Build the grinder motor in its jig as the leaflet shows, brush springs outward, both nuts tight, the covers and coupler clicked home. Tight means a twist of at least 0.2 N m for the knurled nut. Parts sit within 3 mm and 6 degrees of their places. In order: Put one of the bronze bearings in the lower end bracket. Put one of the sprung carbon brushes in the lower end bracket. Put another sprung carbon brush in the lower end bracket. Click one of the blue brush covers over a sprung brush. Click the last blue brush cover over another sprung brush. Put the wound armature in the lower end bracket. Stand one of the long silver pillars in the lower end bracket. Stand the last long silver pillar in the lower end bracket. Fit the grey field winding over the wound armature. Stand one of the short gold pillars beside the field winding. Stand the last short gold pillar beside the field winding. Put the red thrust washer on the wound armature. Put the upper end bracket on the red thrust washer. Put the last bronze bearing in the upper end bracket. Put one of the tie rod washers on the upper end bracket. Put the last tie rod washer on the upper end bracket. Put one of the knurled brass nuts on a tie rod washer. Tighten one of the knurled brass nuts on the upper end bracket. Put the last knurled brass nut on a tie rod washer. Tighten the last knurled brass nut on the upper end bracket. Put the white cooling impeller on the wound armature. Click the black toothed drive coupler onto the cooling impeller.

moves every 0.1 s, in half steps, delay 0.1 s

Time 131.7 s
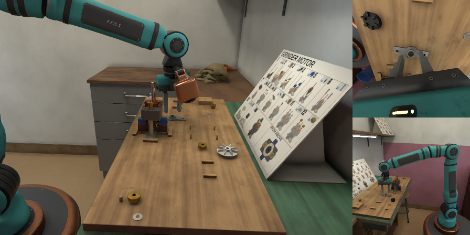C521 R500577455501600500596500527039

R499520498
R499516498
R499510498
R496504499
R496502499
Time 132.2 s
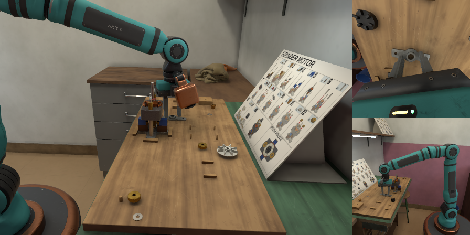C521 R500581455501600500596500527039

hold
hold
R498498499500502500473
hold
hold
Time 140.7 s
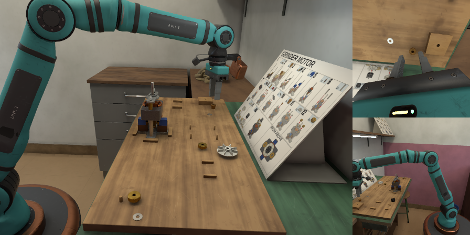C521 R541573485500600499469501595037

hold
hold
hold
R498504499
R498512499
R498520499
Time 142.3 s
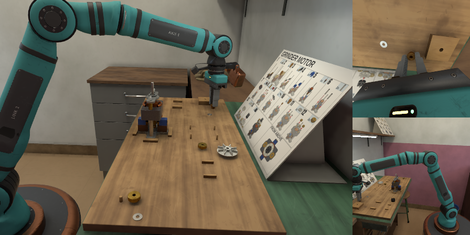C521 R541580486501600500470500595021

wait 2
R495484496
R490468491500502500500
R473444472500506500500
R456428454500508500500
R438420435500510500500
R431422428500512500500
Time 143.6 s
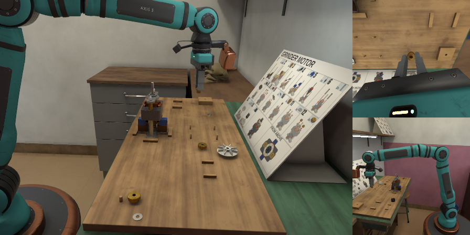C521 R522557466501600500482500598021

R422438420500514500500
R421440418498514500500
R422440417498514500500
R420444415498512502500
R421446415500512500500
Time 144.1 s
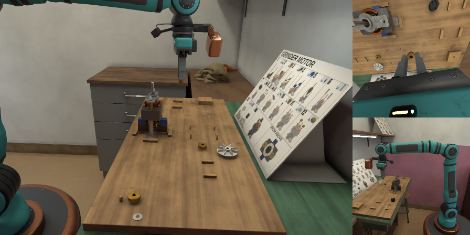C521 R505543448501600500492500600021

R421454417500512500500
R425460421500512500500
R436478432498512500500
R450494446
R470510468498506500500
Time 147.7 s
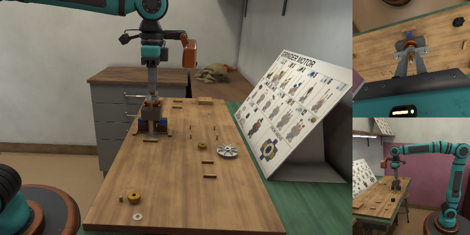C521 R485549426500600499503501600021

R498502500500468500500
R498504500500456500500
R498504500500454500500
R498504500502454500500
R498504500502454500500
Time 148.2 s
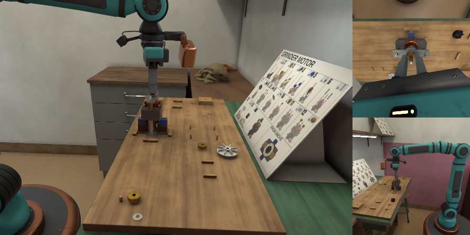C521 R485550426500600500477500597021

R498504499500454500500
R498504499501456498500
R498502499501470498500
hold
hold
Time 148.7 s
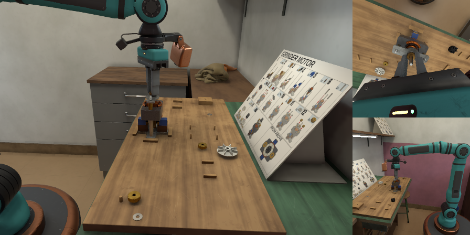C521 R485551426501600500448500586021

hold
R498498499500500500510
R498498499500500500508
hold
R497498501
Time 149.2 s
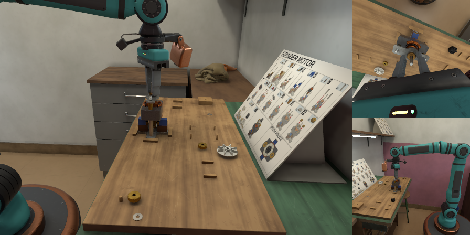C521 R485551426500600500448500585029

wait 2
R498484499
R502470504
R522460521500498500500
R546462540500496500500
R571474560
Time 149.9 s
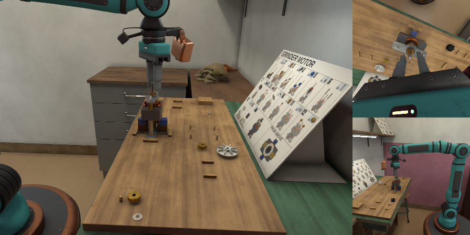C521 R487546428500600500447500585029

R585488572500496500504
R590502578500494500500
R591512580500494500500
R590522578500494500500
R589528576
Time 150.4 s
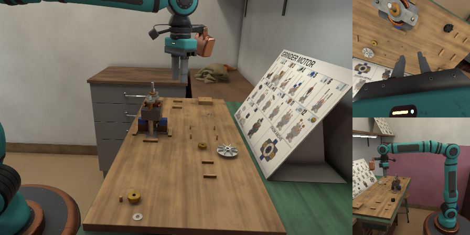C521 R507545444500600500444500583033

R586538573501496498500
R582546571501494498500
R578558566
R572570561500496500500
R561582552501496498500
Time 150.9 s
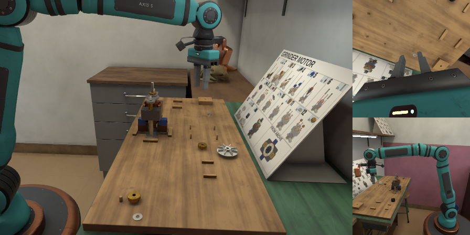C521 R526556461500600499441500581033

R549590541503496500500
R531584528501496498500
R518574516
R507554508
R502536501
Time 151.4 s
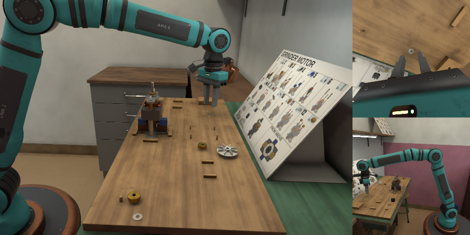C521 R535575468500600499439500579033

R500518500
hold
hold
R497496498
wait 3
R498504499500500500492
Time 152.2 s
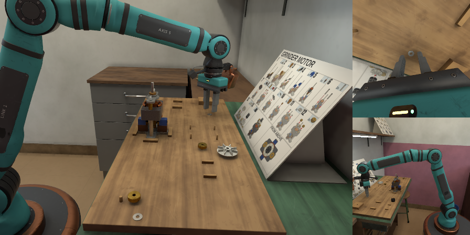C521 R536579468500600500439500579033

R498512499
R498520499
R498520499
R497514498
R497508498
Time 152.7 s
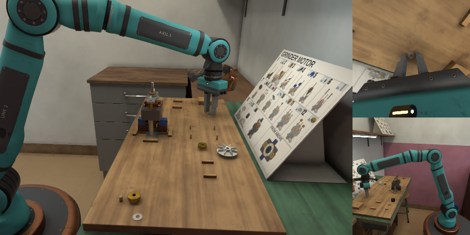C521 R536582468500600500439500579025

hold
R498500499
hold
hold
R498500499500500500496
hold
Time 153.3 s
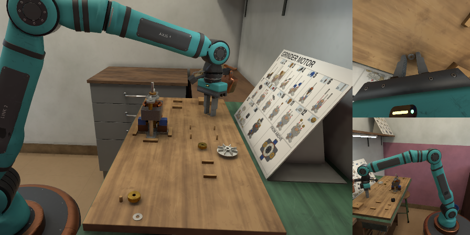C521 R536583468500600500439500579024

hold
hold
R498500499500500500493
hold
hold
hold
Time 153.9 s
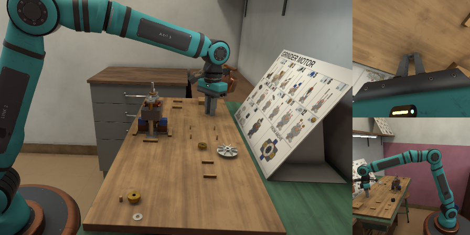C521 R536583468500600500439500579016

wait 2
R494484498500502500495
R489466494500504500500
R469440481500512500500
R450422467501522498500
R431412455500528500500
R421414450500532500500
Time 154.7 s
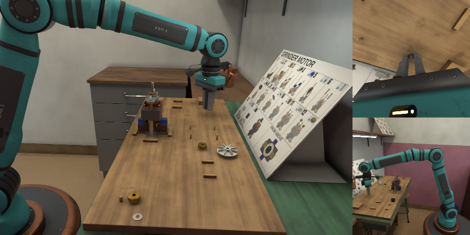C521 R531575466500600500445500583016

R415420447500532500500
R412424444500534500500
R412426443499534502500
R411428442499534502500
R410432442499534502500
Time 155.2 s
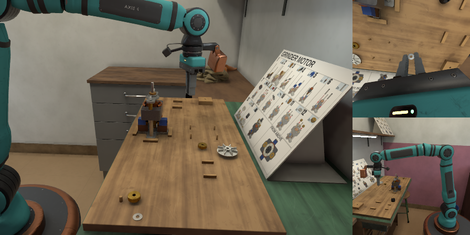C521 R513558454500600500468500595016

R407436440500534500500
R407442440500534500500
R410450442500532500500
R423470451498528502500
R439490460498522502500
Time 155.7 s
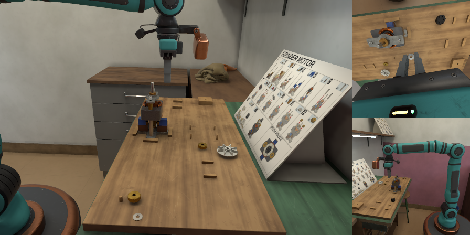C521 R493544441500600501494499600016

R464510477498514500500
R482516488500506500500
R494514496
hold
R498500500
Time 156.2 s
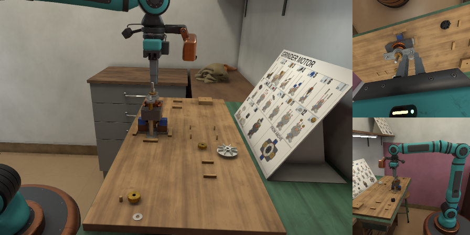C521 R485546436500600500504500600016

hold
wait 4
R498504498
R498512498
R498520500500502500500
R498520500
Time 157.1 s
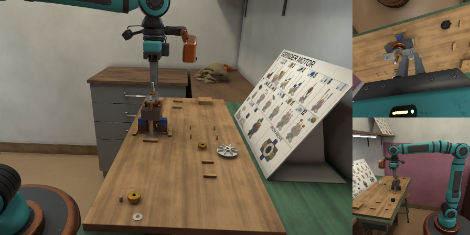C521 R485547436500600500504500600016

R498516500
R498508498
hold
R498500500
hold
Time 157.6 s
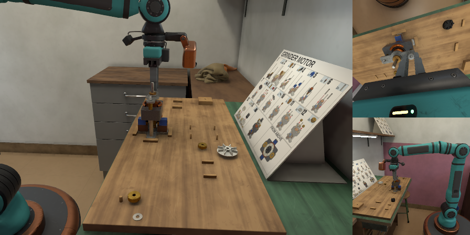C521 R485550436500600500505500600016

hold
hold
R498504498
R498508498
R498510498
R498508500
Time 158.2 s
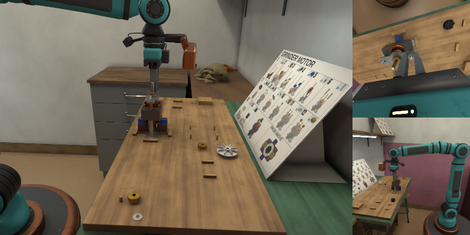C521 R485552436499600500505500600016

R498504500
hold
hold
hold
R498498498500500498510
R498498498500500498509
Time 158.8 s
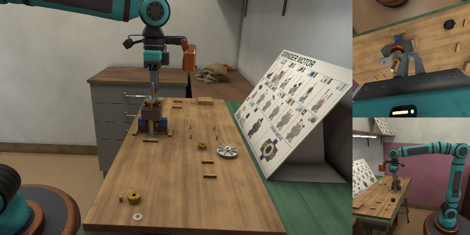C521 R485553436500600500505500600016

hold
hold
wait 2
R498480500
R498460500
R498434500
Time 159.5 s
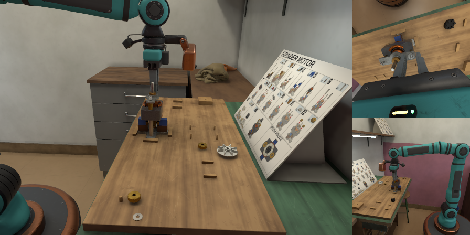C521 R485551436500600500505500600025

R496422496
R497428478
R498448454
R498478418
R499498390
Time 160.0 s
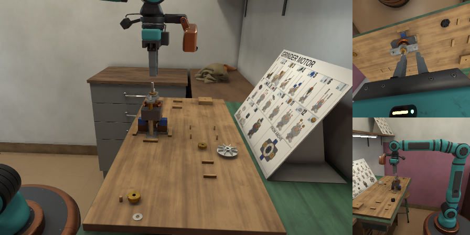C521 R485538431500600500505500600025

R498514372
R500522366500498500508
R500530366
R500534368
R499538370
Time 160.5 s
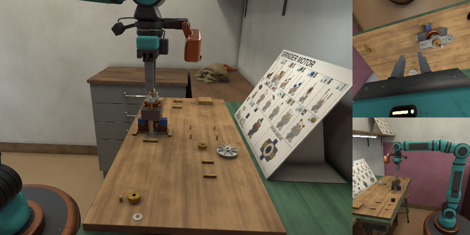C521 R486542403500600501504499600033

R499538370
R499542370
R499544370
R499550372
R499552374
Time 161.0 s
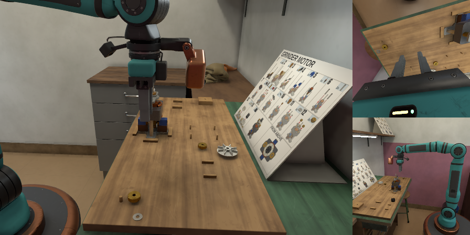C521 R486551374500600501504499600033

R499556376
R499560380
R499566384
R500572392
R500572410
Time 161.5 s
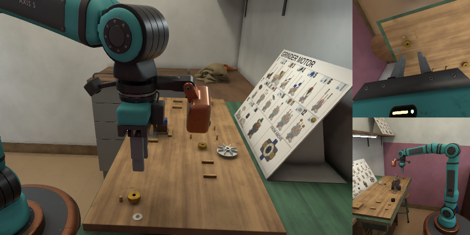C521 R486565347500600501504499600033

R499570432
R498556460
R499542482
R500520496
hold
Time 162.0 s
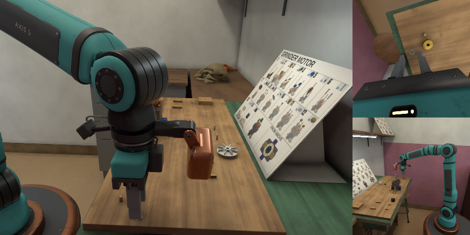C521 R486578335500600501504499600033

R498500502
hold
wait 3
R500498504
hold
hold
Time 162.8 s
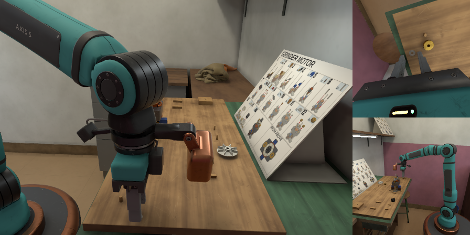C521 R486579335500600500504500600033

hold
R498504504500500500492
R498512506
R498520506
R498520504
R498516502
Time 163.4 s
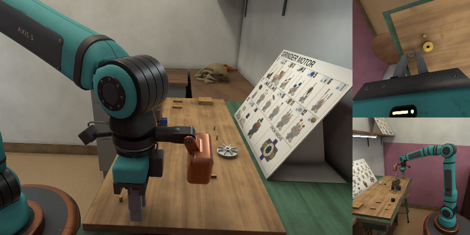C521 R487581336500600500504500600025

R498510502
hold
hold
R498500502500500500496
hold
